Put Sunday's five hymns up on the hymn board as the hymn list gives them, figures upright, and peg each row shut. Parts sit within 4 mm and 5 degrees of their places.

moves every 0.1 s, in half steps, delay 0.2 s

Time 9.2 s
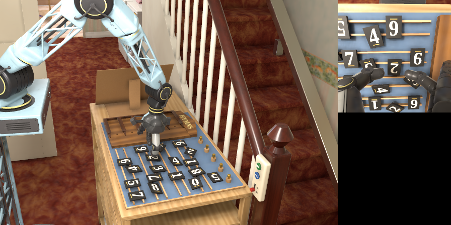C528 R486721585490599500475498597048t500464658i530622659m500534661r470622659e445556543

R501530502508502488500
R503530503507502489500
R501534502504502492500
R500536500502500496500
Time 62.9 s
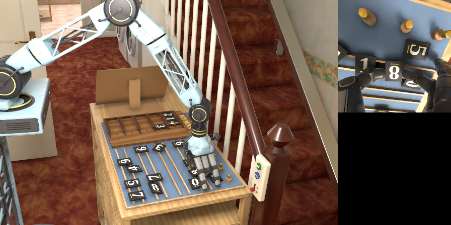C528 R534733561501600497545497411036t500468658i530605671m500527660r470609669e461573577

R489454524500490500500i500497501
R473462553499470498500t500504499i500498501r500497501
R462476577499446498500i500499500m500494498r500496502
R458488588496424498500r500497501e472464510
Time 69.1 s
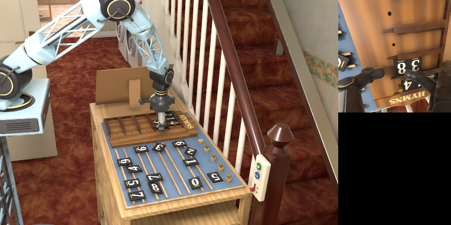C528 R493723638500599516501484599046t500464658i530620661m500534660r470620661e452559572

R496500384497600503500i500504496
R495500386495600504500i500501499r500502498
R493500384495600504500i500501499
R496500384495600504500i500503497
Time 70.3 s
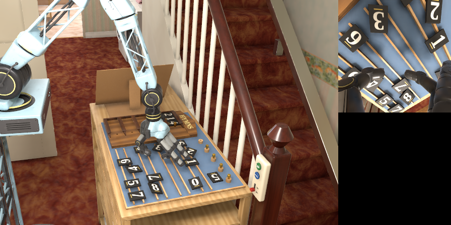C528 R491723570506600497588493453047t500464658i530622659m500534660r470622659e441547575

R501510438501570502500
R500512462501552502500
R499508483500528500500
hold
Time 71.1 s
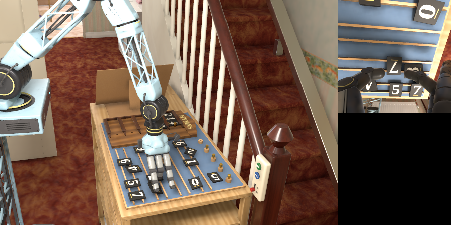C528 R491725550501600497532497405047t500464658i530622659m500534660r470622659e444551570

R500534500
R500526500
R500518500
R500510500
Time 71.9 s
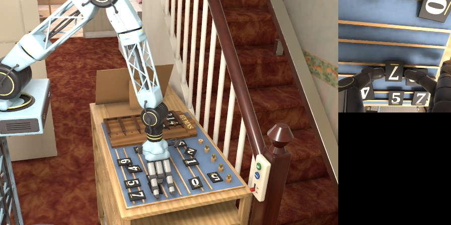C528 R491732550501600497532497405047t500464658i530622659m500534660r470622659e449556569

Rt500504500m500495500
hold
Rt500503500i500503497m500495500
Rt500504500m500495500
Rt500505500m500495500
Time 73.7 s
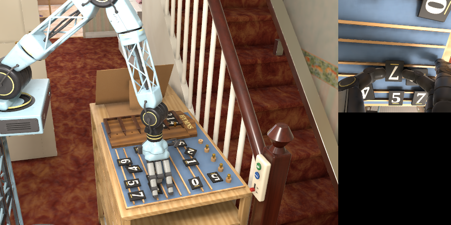C528 R491732550501600497532497405036t500468658i530608670m500528660r470608670e449556569

R500458513500496500500i500500499
R504456546499480498500t500504498i500498501r500497502
R508466579497456500500i500496502r500496502
R511482599497430500500
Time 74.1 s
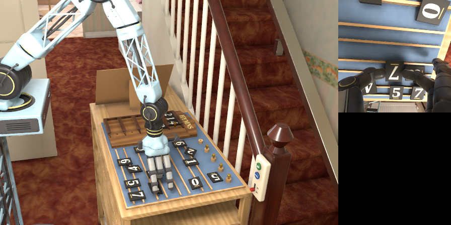C528 R491726551501600497534497406036t500468658i530604672m500528661r470603673e446552570

R508494602496412498500m500494497r500499500
R507500600496398498500r500499500
R509500603497390497500i500499500r500499500
R511500602499386496500
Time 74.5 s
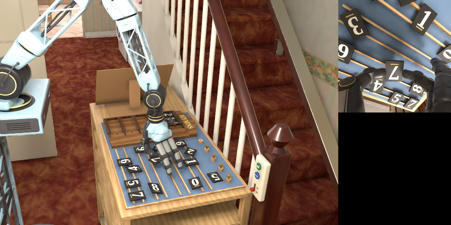C528 R493723571505600496576494436036t500468658i530600674m500528661r470601674e442548579

R510500600499386496500
R510498600501386494500
R511500602502386496500
R510500598503386497500
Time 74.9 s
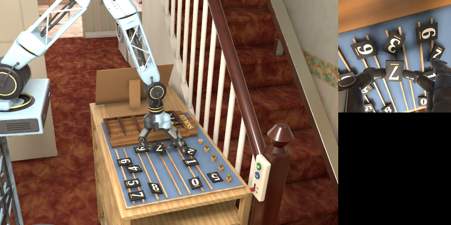C528 R495723595510600501597490522036t500468658i530599674m500528660r470599674e441548581

R510502598503386497500
R511502599506386498500e540540432
R511502599507388499500e547554425
R514502590507394499500e552564427
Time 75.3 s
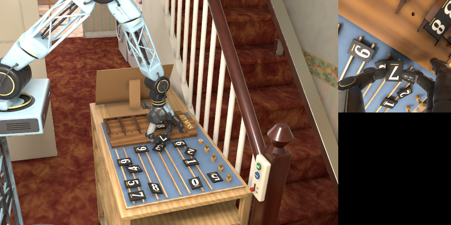C528 R496723613508599509558488580036t500468658i530599674m500528660r470599674e445551575

R512506581506404501500
R508510561504422502500
R505512537504440502500
R503508516504466502500
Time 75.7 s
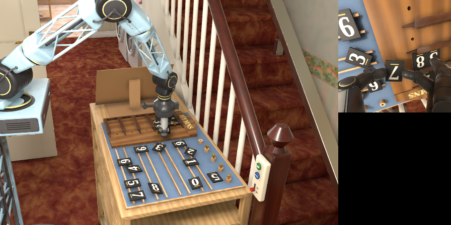C528 R499724632498599515484485597036t500468658i530599674m500528660r470599674e457566562

hold
R498500501
R498500501
hold
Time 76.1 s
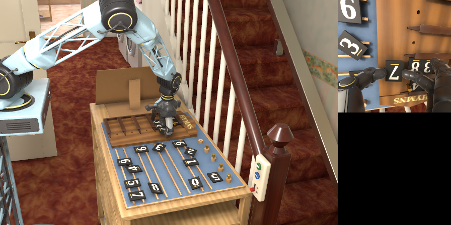C528 R499725635494599516469483594036t500468658i530599674m500528660r470599674e459571559

hold
R498512501
R497524505
R497526505
R500518503t500503499i500501500m500495498
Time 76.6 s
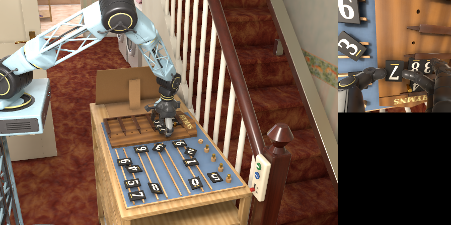C528 R499726635495598517470483594036t500468658i530599674m500528660r470599674e460571559

Rt500501500i500501500m500498500
Rt500499500i500499500m500501500
Ri500499500
Rt500498500m500502500
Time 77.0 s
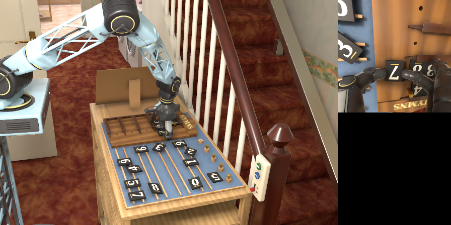C528 R499729635494598517470482594037t500468658i530600674m500528661r470600674e461573561

Rt500498500m500502500
Rt500496500m500504500
Rt500497500i500499501
Rt500498500
hold
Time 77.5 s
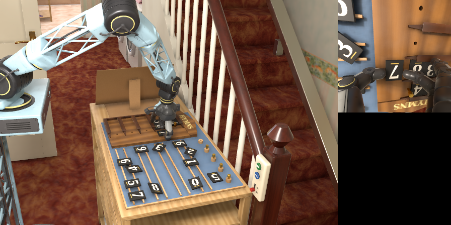C528 R499729635494598517470482594041t500466658i530600674m500530661r470600674e461573560

R498500501
R498500504
R498500510i500499500
R495500517i500499500
R493500523i500499500
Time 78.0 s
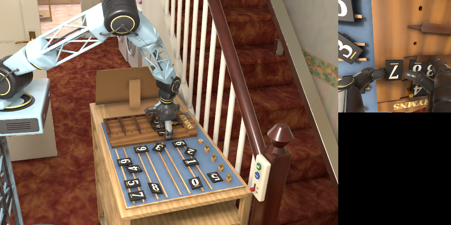C528 R498729636494598517470482594045t500464658i530599674m500532661r470600674e461573561

R489500534
R487500544
R485500554
R483500555
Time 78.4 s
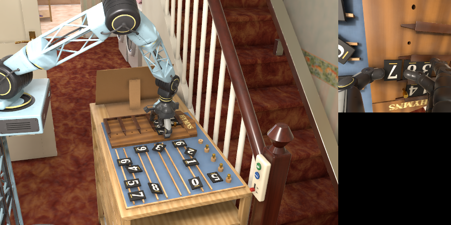C528 R497729641494598517470482594045t500464658i530598674m500532661r470600674e462573566

R483500552
R486500543
R490500532
R492500519i500501500
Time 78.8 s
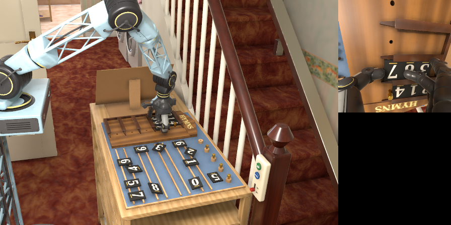C528 R493729652494598517470483594045t500464658i530598674m500532661r470600674e462573575

R496500508
hold
hold
R500488500t500499500i500525483m500496499r500525483
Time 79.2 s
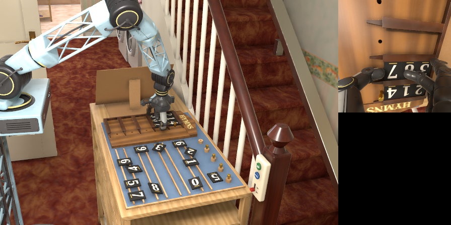C528 R492729655494598516470483594045t500464658i530600674m500532661r470600674e462573577

R503474497m500492499
R514460489499500498500m500489500
R530454470t500500499m500499500
R555462450497500500500t500506498i500499500m500495497r500499500e497496448
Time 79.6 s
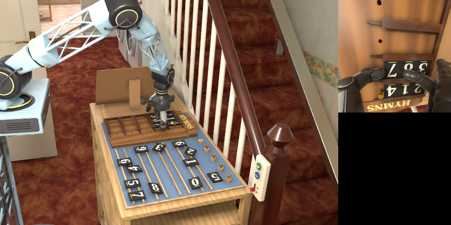C528 R493726655495598516470483594041t500463658i530621661m500528660r470620661e460571575

R574478432497500500500t500501500i500501499m500498500r500501499e506512441
R585492423494500499500t500504500m500496500e511522444
R583498422t500505501m500497502e512524451
R582500423496500498500t500509500m500497500e513526459
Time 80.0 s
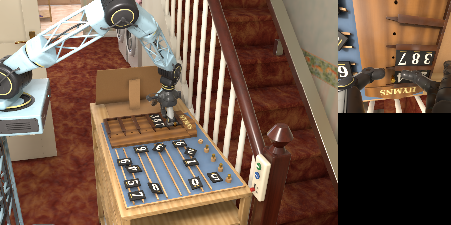C528 R502719646495599515470484594034t500466657i530622659m500523659r470622658e460570567

R583502422496500498500t500511500m500497500e511528463
R586500422493500498500t500505498i500498502m500493497r500498502e512530467
R585500423t500509496i500493506m500483492r500494506
R585500423495502497500t500499500i500499500m500500501r500501500
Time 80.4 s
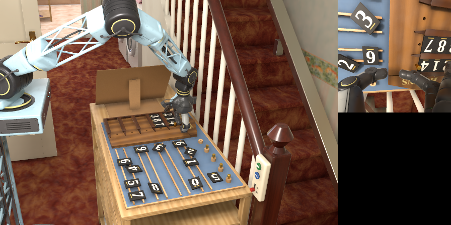C528 R522719629496599512469487594022t500474658i530625657m500520660r470625657e463577556

R582502423495500497500t500502501i500502498m500505503
R574502432495500497500t500501502i500504496r500503497
R561504442496500498500
R544508459496500498500
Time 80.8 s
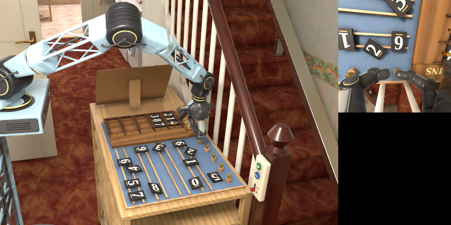C528 R539720613497600508469491595016t500477657i530623658m500516659r470624658e465584550

R528512474496500498500r500503497
R514508489
hold
hold
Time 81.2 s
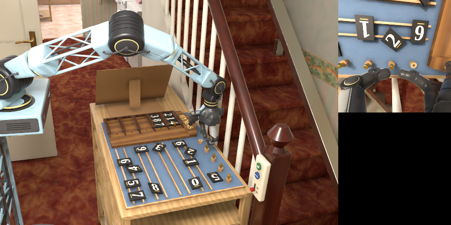C528 R547721606498600507469493595017t500478658i530624657m500519660r470622660e467588549

R498500501
Rr500504496
hold
R500506500
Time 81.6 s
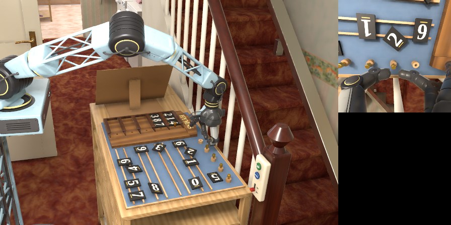C528 R548722605498600506469494595017t500479658i530624657m500519660r470622660e467588550

R500518500
R500528500
R500526500
R500518500
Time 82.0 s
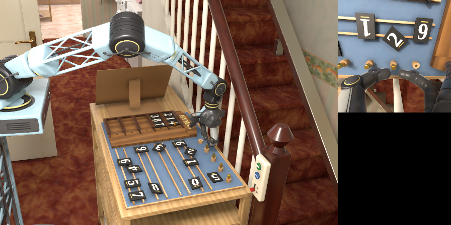C528 R548724605498600506469494595017t500479658i530624657m500519660r470622660e468590550

R500510500
R500506500
hold
Rt500502500m500498500r500503497
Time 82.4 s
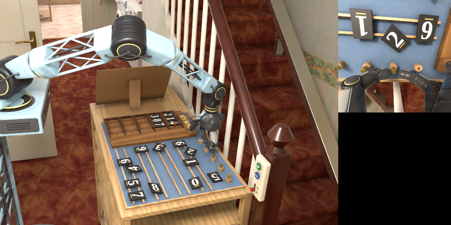C528 R548727605498600506469494595017t500479658i530624657m500519660r470622660e469592550

Rt500505500m500495500
hold
Rt500504500m500495500
Rt500504500m500495500
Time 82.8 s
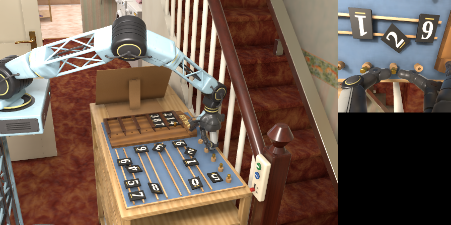C528 R548728605498600506469494595010t500482658i530624657m500515660r470621660e469592551

Rm500498500
Rt500500499i500499501m500497498r500503497
Rt500501498i500497503m500495497r500499500
Ri500494505r500497503
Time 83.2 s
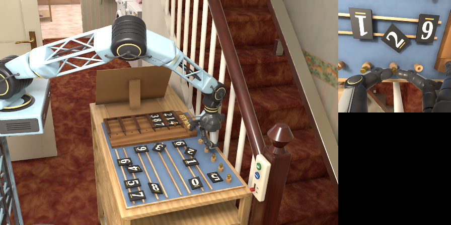C528 R548727605498600506469494595006t500484659i530624657m500513661r470621660e469592551

Rt500503498i500492506m500494498r500496503
Rt500504498i500492506r500496503
Ri500492506r500494504
Ri500492505r500492505
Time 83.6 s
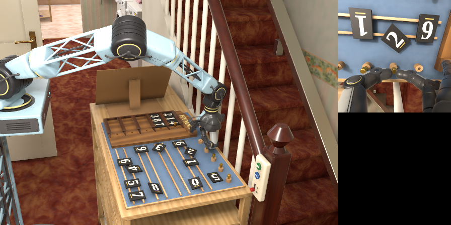C528 R548727605498600506469494595006t500483658i530617663m500512660r470615665e469592551

R500500500i500492505r500492505
R500494500i500492505r500492505
R498486501i500493504r500492505
R497468503i500493504m500495497r500493504
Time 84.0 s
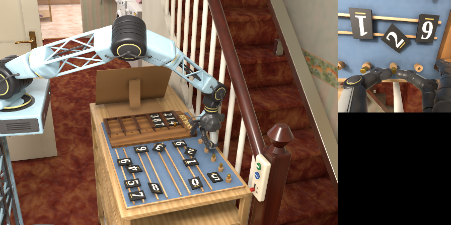C528 R548727605498600506469494595006t500483658i530608669m500512660r470607670e469591551

R488454507i500493504
R463454527e481456502
R436468552i500495503r500497501e479450512
R419486566i500495503
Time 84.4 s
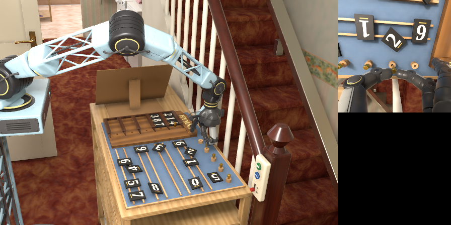C528 R546721606498600506469494595006t500483658i530600673m500512660r470600674e467588550

R418494567
R417498565r500497501
R417498565
R415500567
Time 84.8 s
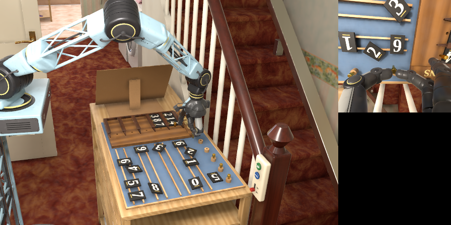C528 R528718621499600506469494595006t500483658i530595676m500512660r470597675e462575557

R417498565
R417498565
R418498564e483474542
R424502559e486480540
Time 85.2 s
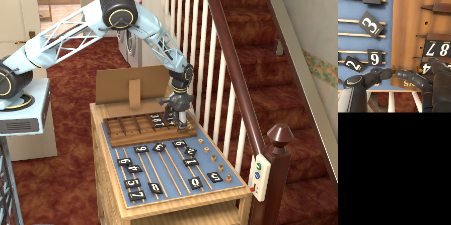C528 R511717634498600506469494595006t500483658i530595676m500512660r470595676e458568566

R435506550e489484537
R453508538e494490531
R469508525e499498521
R484506513e499500508
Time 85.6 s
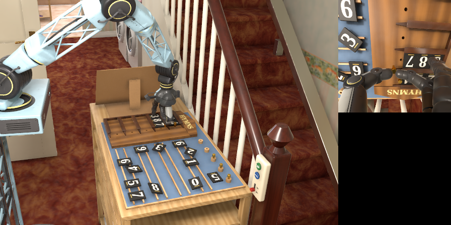C528 R497718644498600506469494595006t500483658i530595676m500512660r470595676e456564574

R495504504e501502502
R500500500e500502497
Re500500497
hold
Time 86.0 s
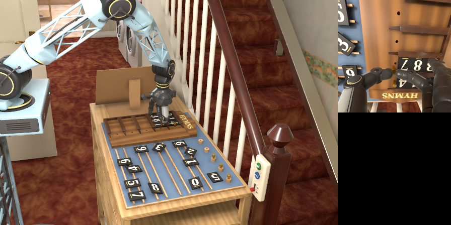C528 R495719646498600506469494595006t500483658i530595676m500512660r470595676e456564576

hold
R499508506
R496514511
R495518509
R498514504
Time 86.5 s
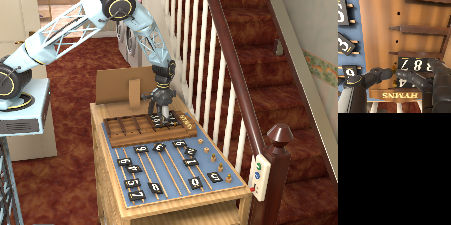C528 R495720647498600506469494595006t500483658i530595676m500512660r470595676e456565577

R500512500
R500510500
R497508500
R499508498
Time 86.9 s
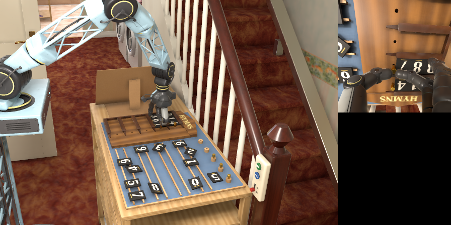C528 R495723648498600506469494595006t500483658i530595676m500512660r470595676e457567578

hold
hold
hold
hold
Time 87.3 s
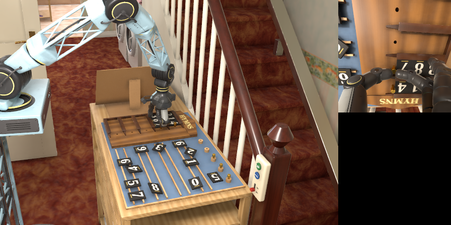C528 R495725647498600506469494595006t500483658i530595676m500512660r470595676e458568578

R500504500
R500508500
R500508500
R500506500t500503498m500496498
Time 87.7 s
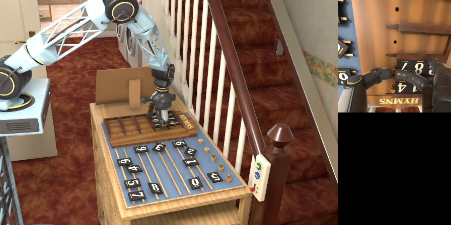C528 R495725647498600506469494595006t500483658i530595676m500512660r470595676e458568579

Rt500501499m500499499
Rt500499500m500501500
hold
Rt500498500m500501500
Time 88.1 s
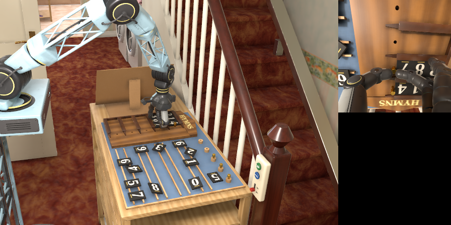C528 R495726648498600506469494595006t500483658i530595676m500512660r470595676e458569579

Rt500498500m500502500
Rt500496500m500504500
Rt500496500m500505500
Rt500497500
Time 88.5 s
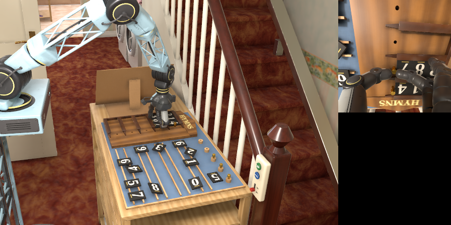C528 R495726647498600506469493595009t500482658i530595676m500513660r470595676e458569579

Rm500502500
hold
hold
R502490499i500503498m500502500r500504498
R504480492t500496500i500513493m500505500r500513494
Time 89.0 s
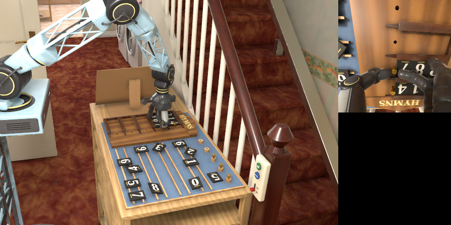C528 R495726647498600506469493595017t500478658i530595676m500518660r470595676e458569579

R514476470t500493500i500518489m500509500r500518490
R527480447t500490501i500517490m500511500r500517490
R542488422t500488500i500515490m500512500r500514490
R549494406i500511492r500512490e501504425
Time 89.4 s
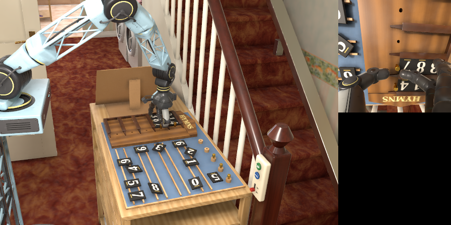C528 R496722644498600506469494595026t500474658i530608669m500524660r470609669e457567576

R552498399i500510492r500509492e502510421
R552500399t500497501e501512422
R552500399t500499501
R552500399t500499500
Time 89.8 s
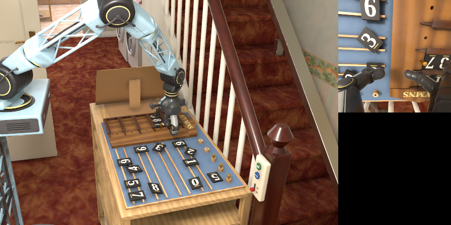C528 R506721625498600506469494595046t500465657i530622659m500534660r470622659e457567562

R552500399
R552500399
R552502399
R553502400
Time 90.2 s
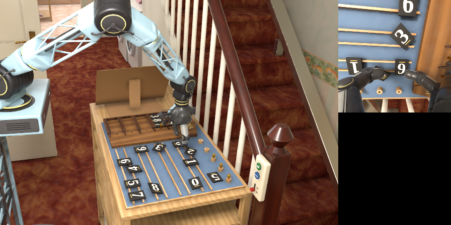C528 R518721602498600506469493595047t500463658i530624657m500534660r470624657e457571545

R546506411500500500500r500501500e499528442
R537510426
R525516449
R516518472
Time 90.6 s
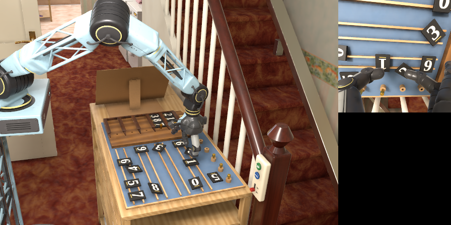C528 R527722586498600507469493595047t500463658i530624657m500534660r470625656e456575535

R507514489
hold
hold
hold
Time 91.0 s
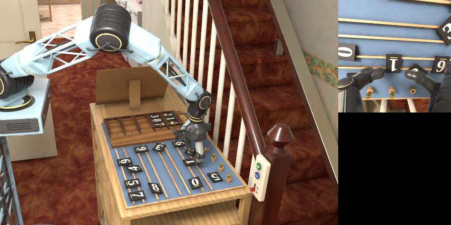C528 R530725580498600507469493595047t500463658i530624657m500534660r470625657e457579531

hold
R500514500
R500528500
R500534500
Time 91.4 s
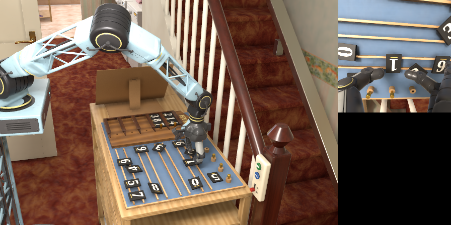C528 R530726580498600506469493595047t500463658i530624657m500534660r470625657e458579531

R500528500
R499518498
R500510500
R500506500
